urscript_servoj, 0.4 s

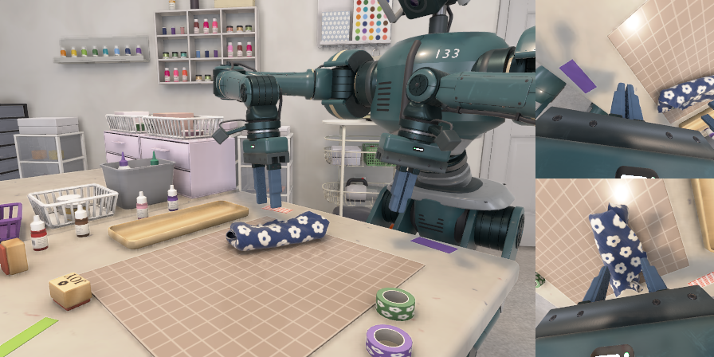R joints 93 44 -98 112 -88 77 -96, 420 -139 84, 1 12 -99, -28 -95 -11, 52. L joints 80 35 -86 139 -106 88 145, 288 64 89, 12 -15 -98, 66 -72 19, 2. Torso joints 275. Base. Camera 889 360 271, -67 -71 -21, -73 68 -1
servoj([1.6254, 0.7710, -1.7172, 1.9553, -1.5421, 1.3443, -1.6762]) # right
rq_move(134) # right
servoj([1.3877, 0.6096, -1.4969, 2.4190, -1.8446, 1.5446, 2.5359]) # left
rq_move(250) # left
set_torso([0.275])
set_base([0.000, 0.000, 0.0000])

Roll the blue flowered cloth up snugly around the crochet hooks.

servoj([1.6370, 0.6342, -1.7359, 1.9488, -1.5610, 1.4088, -1.4850]) # right
rq_move(69) # right
rq_move(241) # left
set_base([0.000, 0.000, 0.0003])
